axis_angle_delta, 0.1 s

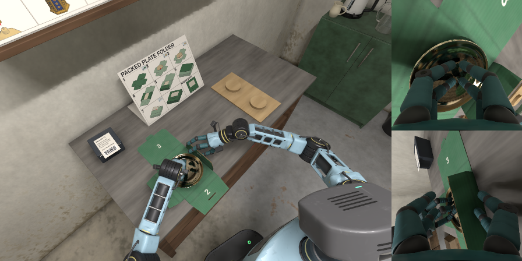R 555 8 895, 34 74 -59, -12 -59 -80, 75, tips 18 -45 131, 19 46 131, -19 43 131, -19 -45 131. L 528 110 846, 32 -27 -91, 69 -59 42, 5, tips 19 11 131, 19 -10 130, -19 -9 130, -19 11 131. Base. Camera 146 249 1745, 48 -28 -83, -51 -86 0

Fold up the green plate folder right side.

right position: -0.3 1.1 2.3; rotation: 0.83 0.42 -0.36 0.5; gripper: 7.5; thumb: 0.0 0.0 0.0; index: 0.0 0.0 0.0; middle: 0.0 -1.3 0.0; ring: 0.0 0.0 0.0
left position: -0.2 0.2 -1.0; rotation: 0.21 0.97 -0.09 0.6; gripper: 2.5; thumb: 0.0 0.0 0.0; index: 0.0 -2.1 0.5; middle: 0.0 -2.4 0.6; ring: 0.0 0.0 -0.1
base: 0.0 0.0 0.0
